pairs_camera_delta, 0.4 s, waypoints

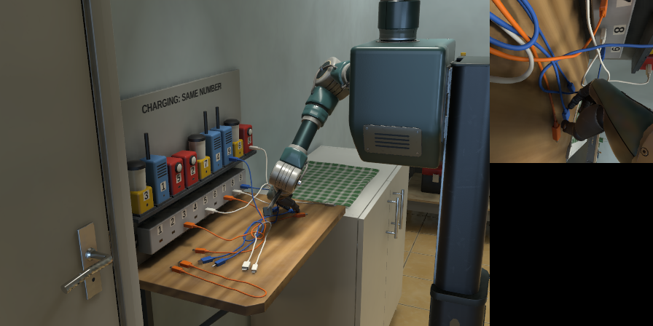R 143 139 1613, 57 54 62, -66 -16 74, 13, tips 15 27 124, 15 66 125, 7 44 74, -10 40 66, -21 39 59. Base. Camera 625, -3 -96 -29

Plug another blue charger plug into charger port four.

position x=+0 y=+4 z=+1 rotation rx=+0.0 ry=-0.1 rz=+0.1 grip=-5 thumb thumb_x=+0 thumb_y=+5 thumb_z=+0 index index_x=+0 index_y=-3 index_z=+0 middle middle_x=+0 middle_y=+0 middle_z=+0 ring ring_x=+0 ring_y=+0 ring_z=-1 little little_x=+0 little_y=+0 little_z=+0 | base forward=+0 left=+0 turn_left=+0.0
